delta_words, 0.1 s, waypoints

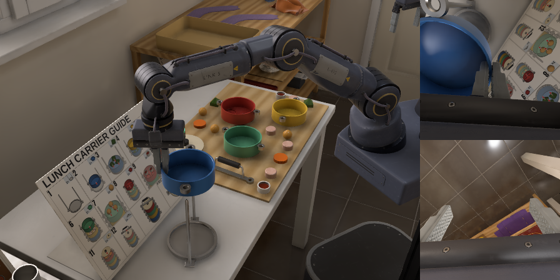R 710 639 1624, 0 100 0, -88 0 -48, 110. L -117 669 836, 0 100 0, -100 0 5, 4. Base. Camera 918, -1 58 82, 100 1 0

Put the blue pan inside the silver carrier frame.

R right 0 tipaway 0 L left 1 down 22 tipaway 0 close 4 B500500500
